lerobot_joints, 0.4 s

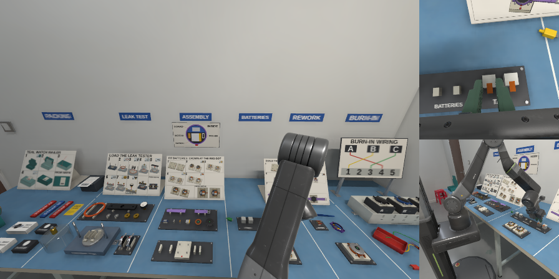R joints 23 46 89 48 26 101, 585 -191 61, 52 14 -84, 26 -97 0, 20. Torso joints 460. Base. Camera -79 26 742, 89 28 -35, 30 -96 0
{"j1.pos": 23.1, "j2.pos": 46.2, "j3.pos": 88.7, "j4.pos": 48.2, "j5.pos": 26.2, "j6.pos": 101.5, "grip.pos": 18, "t1.pos": 460.1, "forward.pos": 0.0, "left.pos": 0.0, "turn_left.pos": 0.0}

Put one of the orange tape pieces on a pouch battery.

{"j1.pos": 23.4, "j2.pos": 46.8, "j3.pos": 88.5, "j4.pos": 49.8, "j5.pos": 26.1, "j6.pos": 99.7, "grip.pos": 18, "t1.pos": 460.1, "forward.pos": 0.0, "left.pos": -0.1, "turn_left.pos": 0.0}
